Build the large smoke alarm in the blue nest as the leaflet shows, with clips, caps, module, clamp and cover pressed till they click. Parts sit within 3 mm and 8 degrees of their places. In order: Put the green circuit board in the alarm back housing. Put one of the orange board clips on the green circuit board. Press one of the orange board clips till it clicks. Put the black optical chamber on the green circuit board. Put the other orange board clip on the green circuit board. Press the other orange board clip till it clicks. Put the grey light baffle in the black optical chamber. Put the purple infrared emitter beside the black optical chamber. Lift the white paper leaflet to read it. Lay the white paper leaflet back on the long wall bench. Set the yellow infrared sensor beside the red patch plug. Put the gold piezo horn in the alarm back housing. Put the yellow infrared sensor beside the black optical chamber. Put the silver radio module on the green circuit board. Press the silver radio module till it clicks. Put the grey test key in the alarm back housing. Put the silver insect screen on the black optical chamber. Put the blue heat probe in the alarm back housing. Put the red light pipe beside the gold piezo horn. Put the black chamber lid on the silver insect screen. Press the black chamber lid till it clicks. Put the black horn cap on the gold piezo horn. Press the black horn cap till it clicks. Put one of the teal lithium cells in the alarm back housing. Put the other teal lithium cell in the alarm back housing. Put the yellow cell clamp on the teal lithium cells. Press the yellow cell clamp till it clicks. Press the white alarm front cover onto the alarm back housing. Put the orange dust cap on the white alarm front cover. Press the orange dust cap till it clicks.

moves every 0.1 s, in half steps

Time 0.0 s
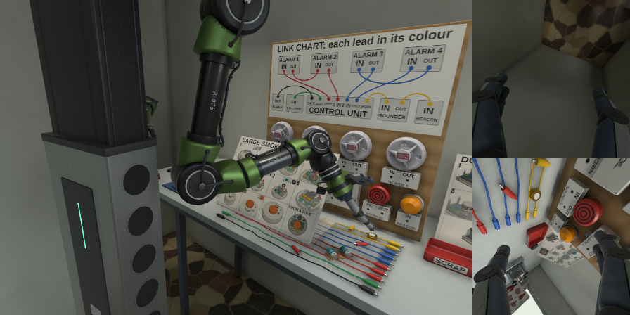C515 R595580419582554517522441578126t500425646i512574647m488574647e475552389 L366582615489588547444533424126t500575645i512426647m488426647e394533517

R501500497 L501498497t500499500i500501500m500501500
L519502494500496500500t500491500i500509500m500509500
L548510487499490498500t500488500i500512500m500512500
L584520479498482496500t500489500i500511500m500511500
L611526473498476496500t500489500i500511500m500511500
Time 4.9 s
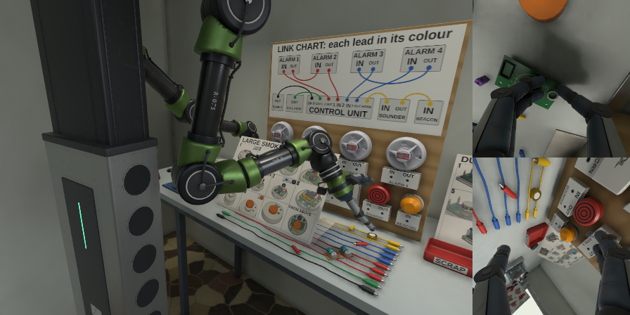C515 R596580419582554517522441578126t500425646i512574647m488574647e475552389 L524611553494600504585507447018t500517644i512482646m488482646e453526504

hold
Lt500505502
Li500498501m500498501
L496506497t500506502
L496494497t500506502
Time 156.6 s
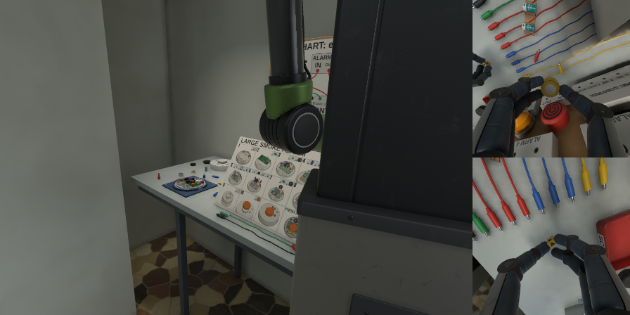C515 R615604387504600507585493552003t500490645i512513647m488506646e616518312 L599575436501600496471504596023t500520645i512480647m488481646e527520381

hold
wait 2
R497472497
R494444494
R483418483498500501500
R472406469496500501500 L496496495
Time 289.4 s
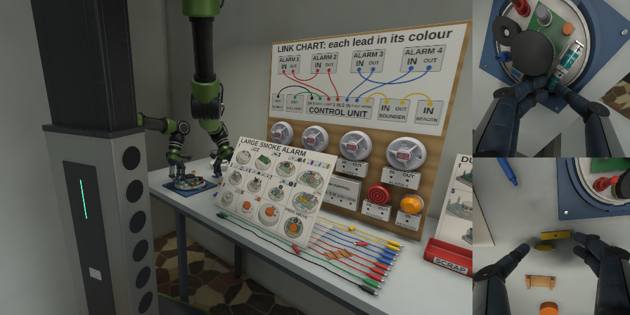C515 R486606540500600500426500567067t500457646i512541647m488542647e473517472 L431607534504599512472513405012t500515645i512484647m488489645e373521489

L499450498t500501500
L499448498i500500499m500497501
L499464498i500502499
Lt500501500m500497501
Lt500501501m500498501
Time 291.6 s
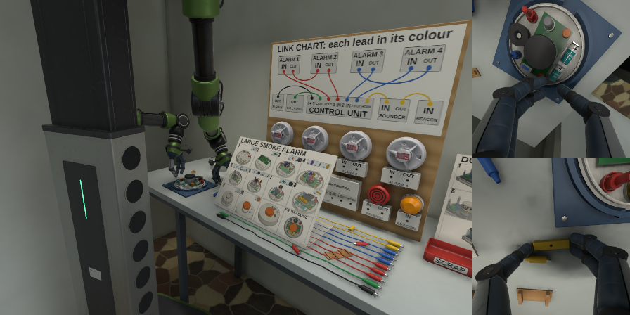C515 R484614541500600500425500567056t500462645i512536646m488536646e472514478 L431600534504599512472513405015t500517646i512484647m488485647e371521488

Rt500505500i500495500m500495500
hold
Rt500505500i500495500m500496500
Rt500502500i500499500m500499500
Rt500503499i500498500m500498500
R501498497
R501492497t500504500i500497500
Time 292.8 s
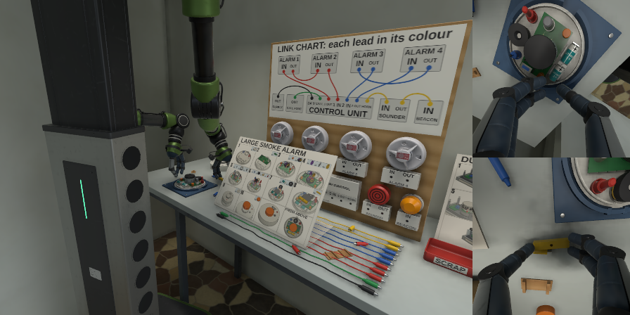C515 R485607541500600500425500567051t500465645i512534647m488532646e472516474 L431600534504599512472513405015t500517646i512484647m488485647e371521487

R499484498
hold
hold
hold
R492478496500514500500 L492474496505498496500t500504500i500497500m500496500
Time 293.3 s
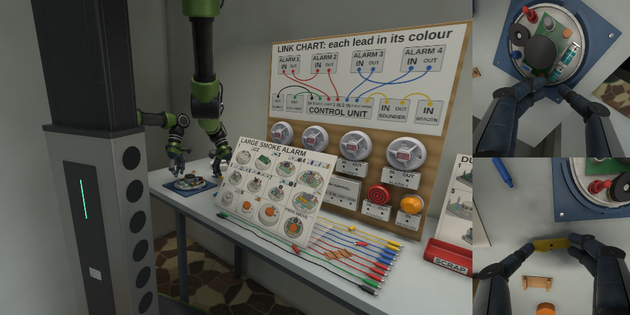C515 R485606541500600500426500567051t500465645i512534647m488532646e473516473 L431600534504599512472513405015t500517646i512484647m488485647e371521488

R485460495502528499500 L483448493512498492500t500512500i500488500m500487500
R473456490511548502500 L454438489517500488500t500520500i500480500m500480500
R463466485521564505500 L422444483519504487500t500523500i500477500m500477500
R455480482529578509500 L393450478518508491500
R454486484529588511500 L378454477515510495500
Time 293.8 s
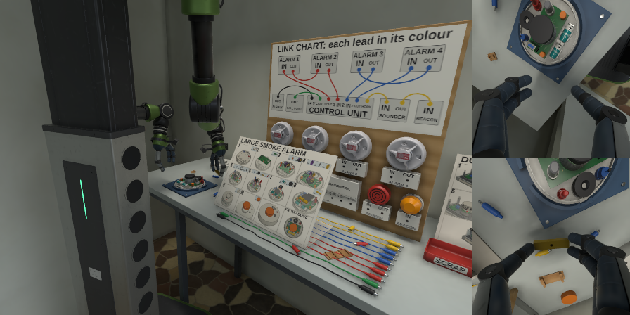C515 R477598539499599513461488591051t500465645i512534647m488532646e473518466 L417588532513596524471527408063t500541646i512460647m488461647e358519474

R454492484522592514500 L378464477512510498500
R455492486512596515500 L389478480508510499500
R456494488500596517500 L421512485506506500500
R456494490491596516500 L453540493504504501500
R454494491479594514500 L480542497
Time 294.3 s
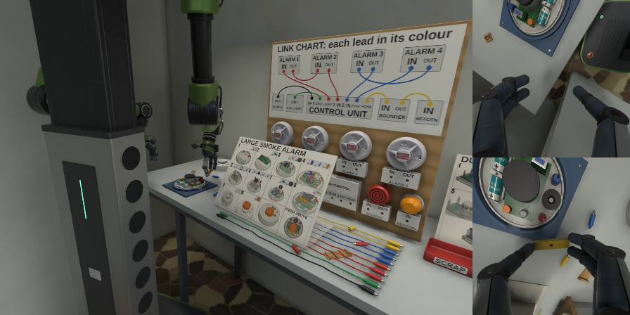C515 R467597537502599517533483593051t500465645i512534647m488532646e473520459 L398588528516595528467532411067t500543646i512458647m488459647e352513456

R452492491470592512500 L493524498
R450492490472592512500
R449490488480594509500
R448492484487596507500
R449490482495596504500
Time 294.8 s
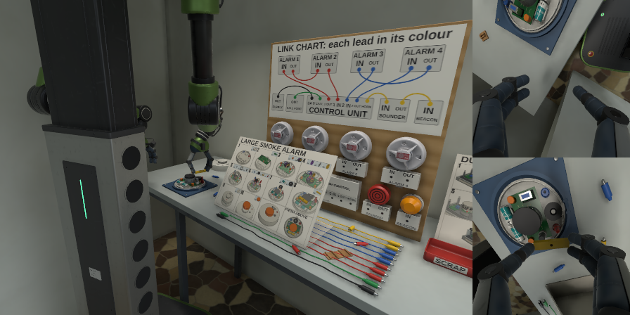C515 R456595534501600499587500549051t500465645i512534647m488532646e473519460 L398590529515595528466532411067t500543646i512458647m488459647e352513455

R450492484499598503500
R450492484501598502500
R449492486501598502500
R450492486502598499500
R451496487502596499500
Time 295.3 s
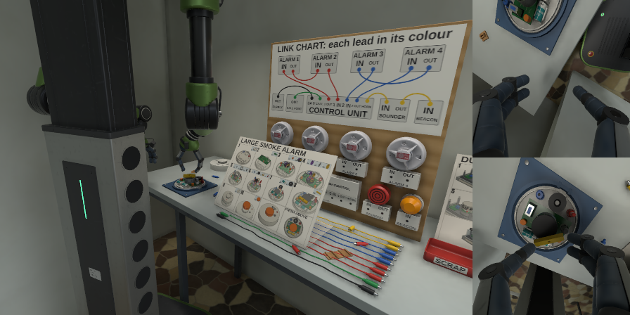C515 R445594531500600498597499477048t500467645i512532646m488531646e473521445 L398590528515595528466532411067t500543646i512458647m488459647e352513455

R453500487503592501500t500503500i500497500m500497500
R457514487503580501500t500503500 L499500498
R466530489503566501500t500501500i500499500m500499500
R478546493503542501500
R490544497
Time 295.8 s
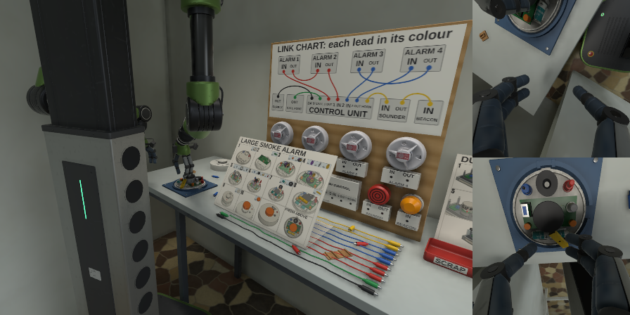C515 R438599529499600499574500432044t500469645i512530646m488530646e475521438 L398590528515595528466532411067t500543646i512458647m488459647e353513455

hold
R500510500
hold
hold
Rt500497500i500503500m500503500
Rt500489500i500511500m500512500
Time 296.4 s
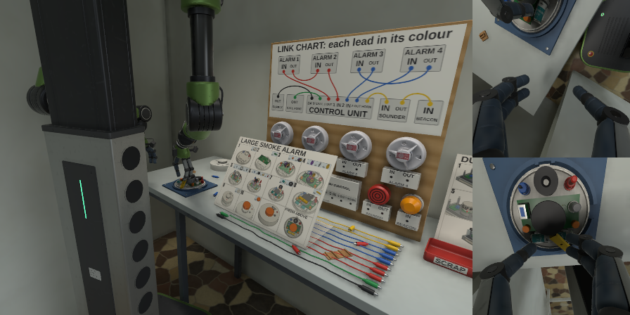C515 R437602529499600500573501432046t500468645i512531646m488531646e475521438 L398590528515595528466532411067t500543646i512458647m488459647e353513455

Rt500488500i500511500
Rt500491500i500509500
hold
hold
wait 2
R507472502 L509480497501510504500t500494500i500507500m500507500
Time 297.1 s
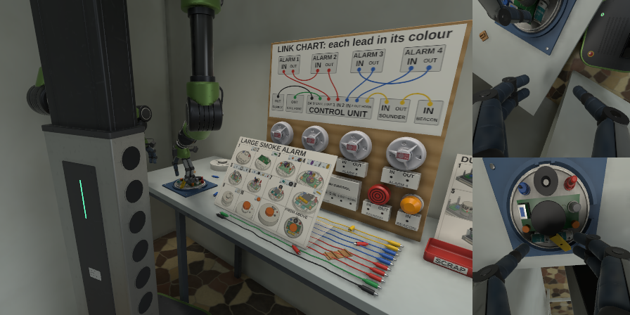C515 R437602529499600500573501432067t500457645i512542646m488541646e475521438 L398590528515595528466532411067t500543646i512458647m488459647e353513455

R519446506 L523466494502524506500t500488500i500512500m500512500
R551442518 L543472489506544511500t500488500i500512500m500512500
R583458530 L559494488510560516500t500488500i500512500m500512500
R605476539 L573512485512574517500t500487500i500512500m500512500
R608492543 L581522484517582517500t500497499i500502499m500502499
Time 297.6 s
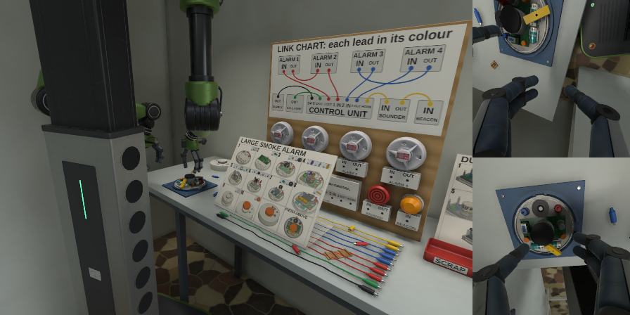C515 R450592534498600500573501432067t500457645i512542646m488541646e474521438 L407587526517595528436532430036t500527646i512474647m488474647e347515465

R581522533 L584526481519586517500t500490497i500507498m500507498
R548550517 L586526480522588514500t500496500i500505500m500505500
R519546506 L586526478522588509500t500491498i500506499m500507499
L582526480524586507500t500500501i500500501m500500501
L574528480522578503500t500497500i500502500m500502500
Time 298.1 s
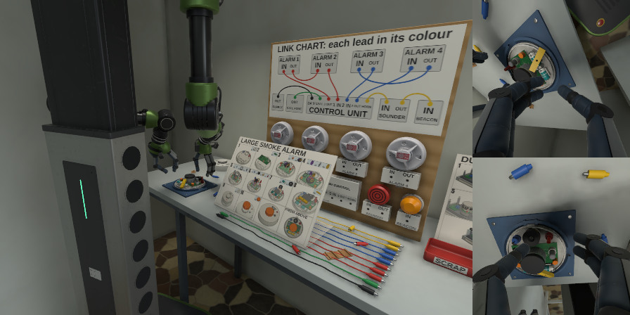C515 R461599538498600499573501432067t500457645i512542646m488541646e473521443 L426593523526592529405530490020t500518644i512480646m488481646e349518479

R499500496 L564532484519566500500t500491497i500508498m500508498
L542542487512548498500t500499500i500501500m500501500
L527546493508528497500t500503501m500499501
L511534496504514499500i500497502
L503516497
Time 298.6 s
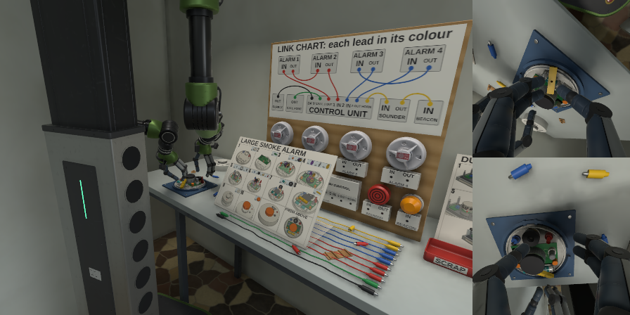C515 R461599538499600500573501432067t500457645i512542646m488541646e473521443 L436602521536589527408529525019t500518645i512482646m488482646e353519483

hold
hold
hold
L506510504
L510522509503498501500
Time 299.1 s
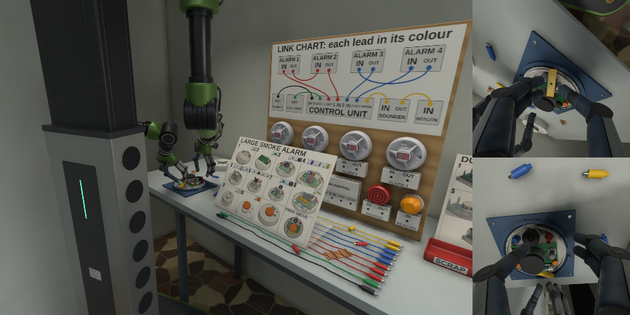C515 R461599538499600500573501432067t500457645i512542646m488541646e473521443 L436603521536589527408529526021t500519645i512481647m488481647e353519483

L512530511
L512528509
L506518504
hold
hold
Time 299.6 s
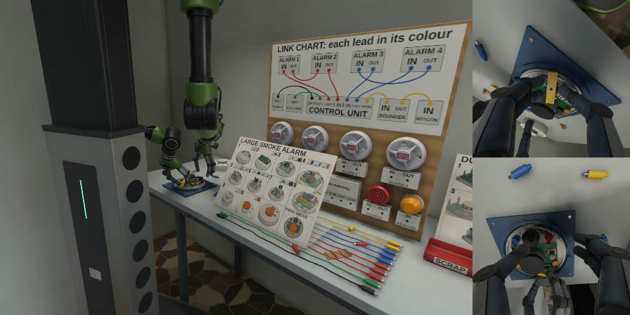C515 R461599538499600500573501432067t500457645i512542646m488541646e473521443 L438607523535589528408528526021t500519645i512481647m488481647e357520484

hold
L499502498
L502504499
hold
hold
hold
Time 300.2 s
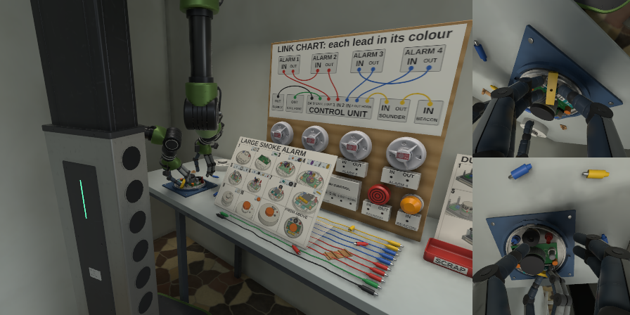C515 R461599538499600500573501432067t500457645i512542646m488541646e473521443 L438608523535589528408528526021t500519645i512481647m488481647e358520484

Lt500497501i500505500m500505500
Lt500496501i500506500
Lt500495500m500506500
Lt500494500i500501500m500506500
Lt500494500i500500499m500506500
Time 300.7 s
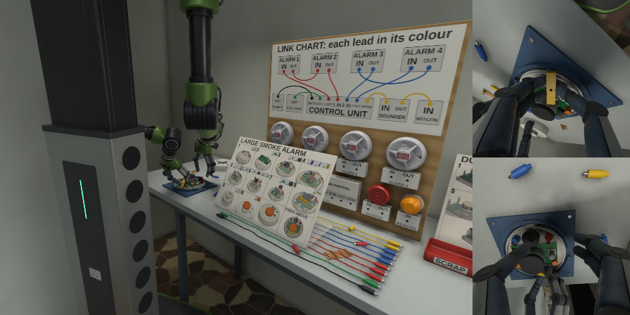C515 R461599538499600500573501432067t500457645i512542646m488541646e473521443 L439608523535589528408528526012t500515646i512484648m488487647e358520484

Lt500499499i500503499m500501499
Lt500496498i500507498m500504498
Lt500495497i500508498m500505497
L499498498
L497494497
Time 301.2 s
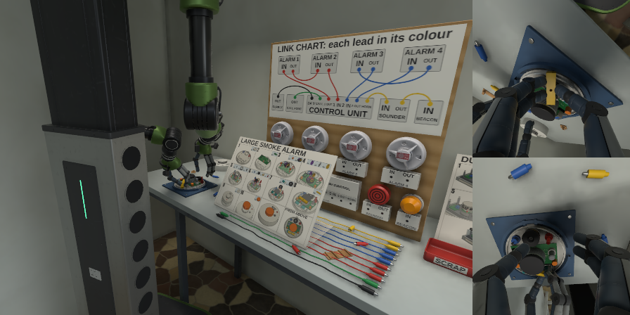C515 R461599538499600500573501432067t500457645i512542646m488541646e473521443 L439608523535589528408528526010t500514645i512485647m488487647e358520484

L494490496
L493482492i500506498
L490474491
L489464487
L486460486t500496499i500503499m500503499
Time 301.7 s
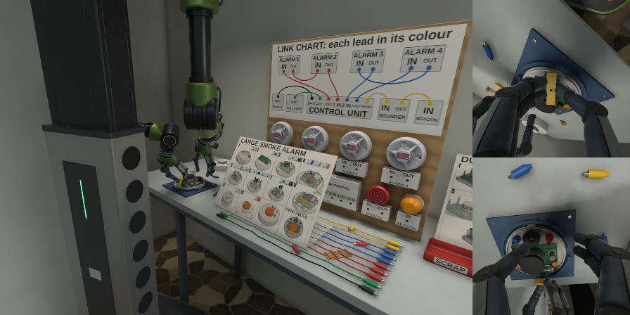C515 R461599538499600500573501432067t500457645i512542646m488541646e473521443 L437603521535589528408528526010t500514645i512486647m488487646e355519484

L490470489
hold
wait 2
L499500498
hold
L497482499
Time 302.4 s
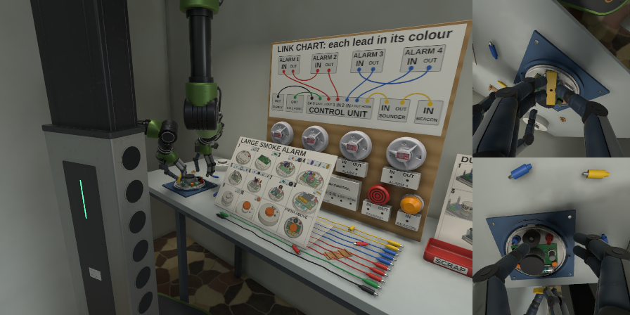C515 R461599538499600500573501432067t500457645i512542646m488541646e473521443 L436600520535589528408528526010t500514646i512486647m488487646e352519483

L497452503498498501500
L488440521495486504500
L475454549489466510500
L458484580480446516500t500495498i500504499
L445510608472428518500m500504499
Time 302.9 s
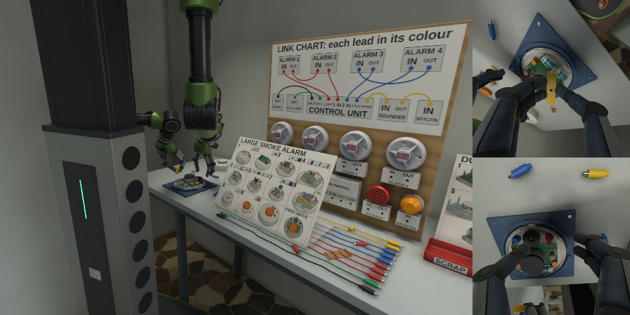C515 R460599538499600500573501432067t500457645i512542646m488541646e473521443 L432592528526592527404525508010t500514646i512486647m488487646e355519481

L434528627467420514500t500494498
L427536636467416507500i500505498
L427542631469418502500m500505498
L434548619470424500500
L449558590473440503500
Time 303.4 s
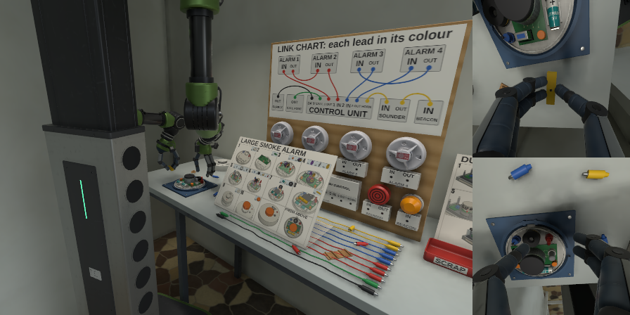C515 R461599538499600500573501432067t500457645i512542646m488541646e473521443 L417600555509599513417514447010t500514646i512486647m488487647e375521492

L467568556477462506500
L483568525486480507500
L494558508493492505500
L499538498
L499520498
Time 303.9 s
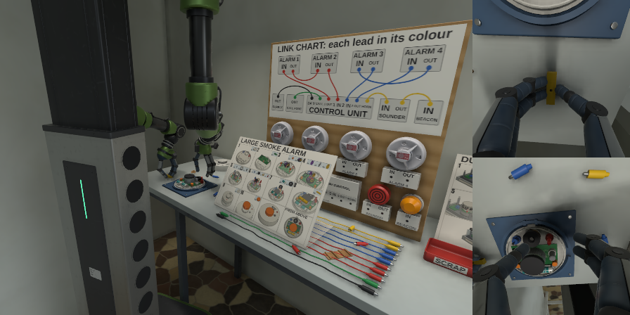C515 R461599538499600500573501432067t500457645i512542646m488541646e473521443 L412614563504600502427505431010t500514645i512486647m488487647e383518507

Lt500496498i500504499m500504499
Lt500496498
Li500505498m500506498
Lt500496499
Lt500498500i500503499m500503499
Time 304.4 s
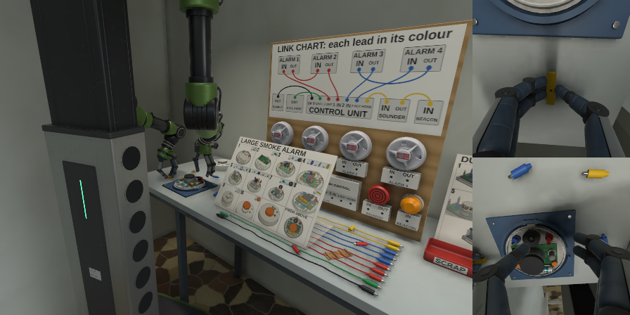C515 R461599538499600500573501432067t500457645i512542646m488541646e473521443 L412614563504600503427505431010t500514644i512486647m488487647e383518507

Lt500499500i500499500m500499500
Lt500501500i500498500m500498500
Lt500503500i500497500m500497500
Lt500504500i500496500m500496500
Lt500505500m500496500
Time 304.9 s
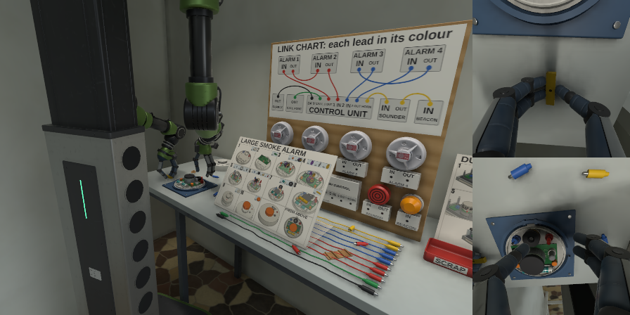C515 R461599538499600500573501432067t500457645i512542646m488541646e473521443 L412614563504600503427505431012t500514644i512484646m488485646e383518507

Lt500505501i500495501m500495501
Lt500505502m500495501
L499496496t500505502i500495501
L499486496t500506502i500495501m500495501
L499468496i500497501m500498501
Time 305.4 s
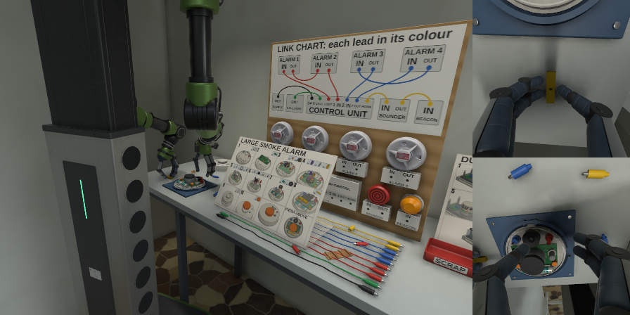C515 R461599538499600500573501432067t500457645i512542646m488541646e473521443 L412614563504600503427505431022t500519645i512479647m488480647e383518507

L499450498t500501501i500501500
L499452498m500501500
L499468498m500502499
Li500502499
hold
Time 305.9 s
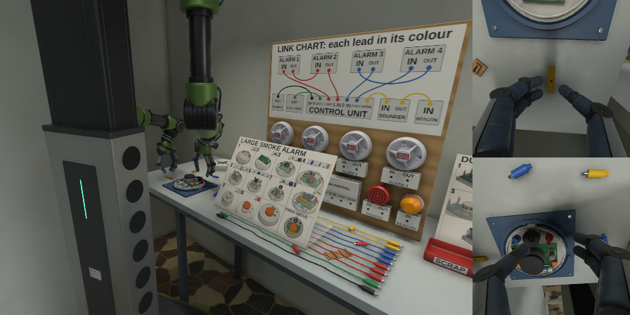C515 R461599538499600500573501432067t500457645i512542646m488541646e473521443 L412606562504600503427505432023t500520646i512480647m488481647e381519504

L499500498
hold
R501482497 L499494498502510499500t500509500i500492500m500492500
R507454495 L499482498504528499500t500517500i500483500m500483500
R529438486 L499478498504550499500t500522500i500478500m500478500
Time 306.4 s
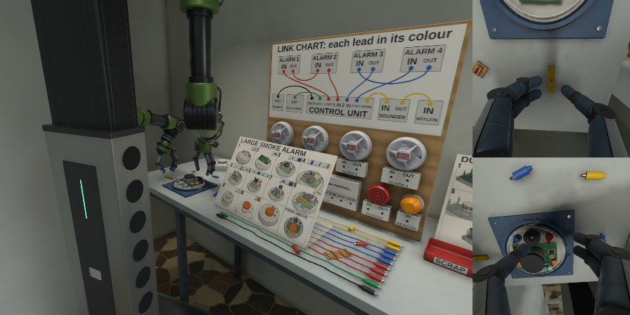C515 R461596538499600500573501432067t500457645i512542646m488541646e473521442 L412605563505600503423506436035t500527646i512475647m488475647e380519502

R560446471 L500482500499570503500
R569482467 L500490500496586506500
R553530475 L501496502496594508500
R527550486 L500498500500598506500
R509538495 L500500500502598506500
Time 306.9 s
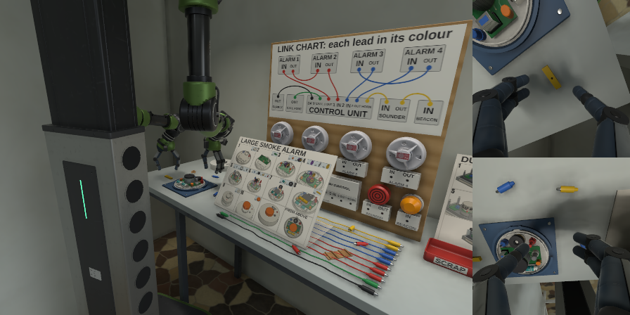C515 R472595533498600500573501432067t500457645i512542646m488541646e472521438 L412603563503600499400503494067t500543646i512458646m488458646e379520498

L498498501503598503500
L497498499503596503500
L497504499503588503500
L499516498503574503500
L500520500503552501500
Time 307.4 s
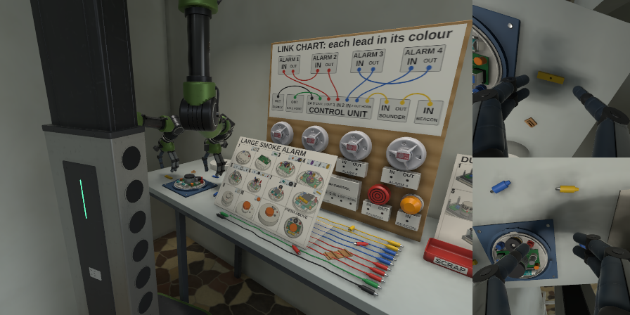C515 R472597533499600500573501432067t500457645i512542646m488541646e472521439 L412604563500600499419500559067t500543646i512458646m488458646e374521490

L500514500502528499500
hold
hold
hold
hold
hold
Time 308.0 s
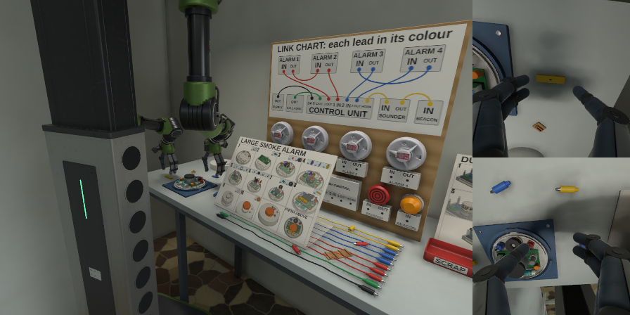C515 R472597533499600500573501432067t500457645i512542646m488541646e472521439 L412605563500600500427500569067t500543646i512458646m488458646e373521489

L499498498
R499498498
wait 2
L499512498t500497500i500502500m500502500
L499524498t500490499i500508500m500508500
L499534498t500496500i500503500m500503500
L499534498t500501500i500501500m500501500
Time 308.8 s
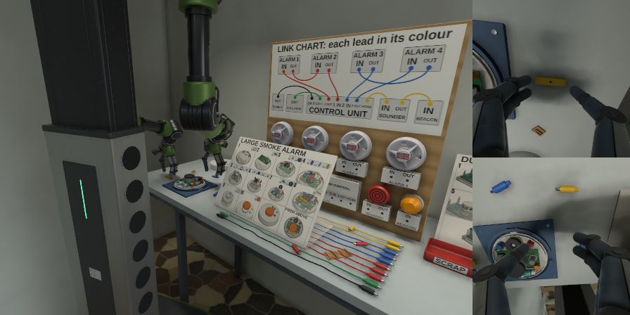C515 R472597533499600500573501432067t500457645i512542646m488541646e472521438 L412609563500600500427500569057t500537645i512463646m488463647e373521490

L499532498t500504500i500498500m500498500
L499526498
L499516498
hold
hold
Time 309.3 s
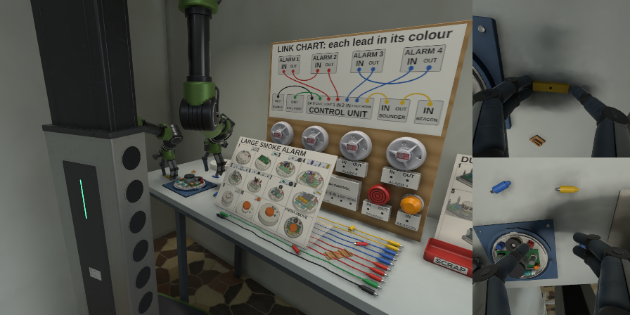C515 R472597533499600500573501432067t500457645i512542646m488541646e472521438 L412614563500600500427500569062t500541645i512461646m488461646e375521492

Li500499500m500499500
hold
L499502498t500496500i500504500m500504500
Lt500495500i500505500m500505500
Lt500495500
Lt500495500i500505500m500505500
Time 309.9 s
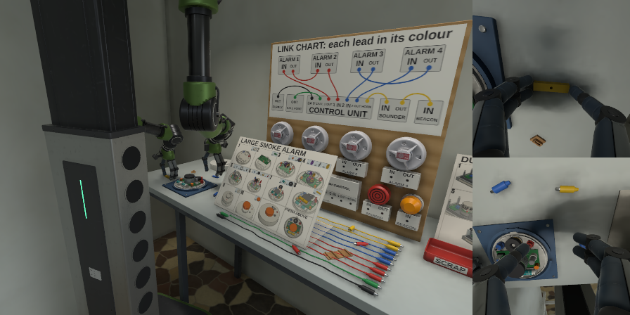C515 R472597533499600500573501432067t500457645i512542646m488541646e472521439 L412614563500600500427500569055t500536645i512464646m488464646e375521492

Lt500495500i500505500m500505500
Lt500495500
Lt500499500i500500501m500501500
Lt500497500i500502500m500502500
hold
L499498498i500503500
L499492498t500497499
L499482498
L499472498
